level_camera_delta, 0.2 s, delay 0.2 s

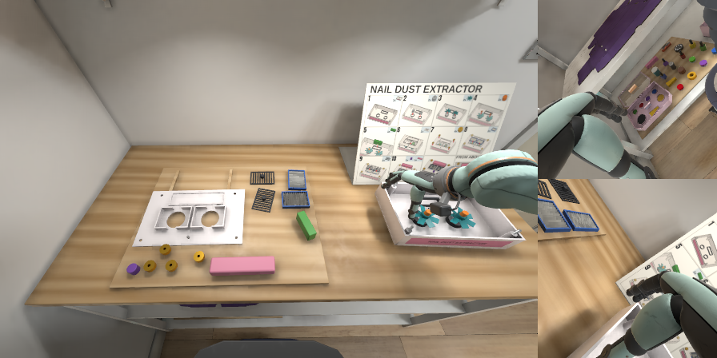R 320 408 292, 0 100 0, -26 0 97, 81, tips 12 -9 104, 18 87 105, 4 88 105. L -332 842 -103, 0 100 0, 0 0 -100, 81, tips 13 10 103, 18 -89 104, 3 -89 105. Base. Head 0 38. Camera 1311, 0 75 66, 100 0 0

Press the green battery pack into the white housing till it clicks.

R400511521500495500500t500500500i500500500m500500500 L500500500 B500500500
